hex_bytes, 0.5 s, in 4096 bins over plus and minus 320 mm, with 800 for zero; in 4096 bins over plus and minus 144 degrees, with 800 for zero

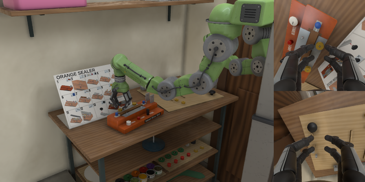R 469 581 1647, 0 100 0, -93 0 -36, 28, tips 18 -22 146, 18 22 146, -18 22 147, -18 -22 147. L -92 624 1298, 1 100 2, -93 0 37, 27, tips 18 21 146, 18 -21 147, -18 -22 147, -18 21 146. Base. Camera 716, 0 38 92, 100 1 0

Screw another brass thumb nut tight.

800800800800800800C7180080080080080080080080080080080080082284D8017E47F2520C9F800800800800800800800800800800800800800800800
